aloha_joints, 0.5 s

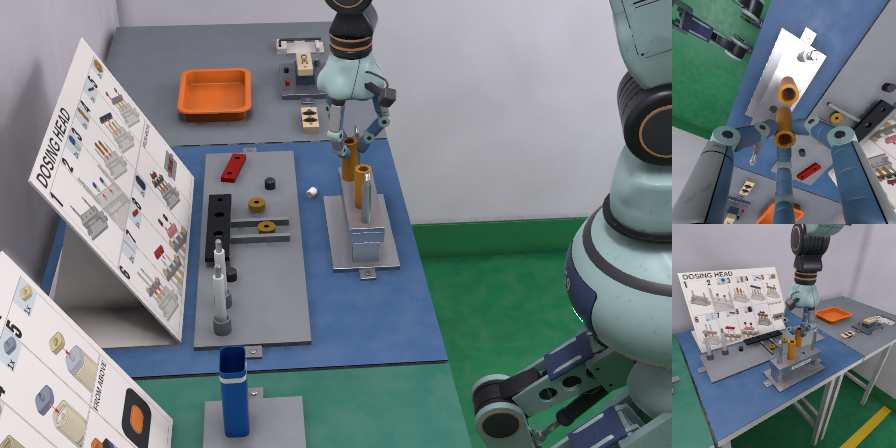R joints 11 7 112 2 51 -13, 390 -79 145, -1 -1 -100, 100 2 -1, 19, tips 0 -16 146, 16 9 146, -15 9 146. Torso joints 202. Camera 457 1102 811, -3 -82 -56, -100 3 1
[0.193, 0.117, 1.959, 0.033, 0.896, -0.227, 0.13, 0.000, -0.016, 0.146, 0.016, 0.009, 0.146, -0.015, 0.009, 0.146, 0.202]

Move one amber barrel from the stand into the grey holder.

[0.021, 0.321, 1.759, -0.005, 0.875, -0.032, 0.03, 0.000, -0.006, 0.141, 0.003, 0.001, 0.139, -0.003, 0.001, 0.139, 0.202]
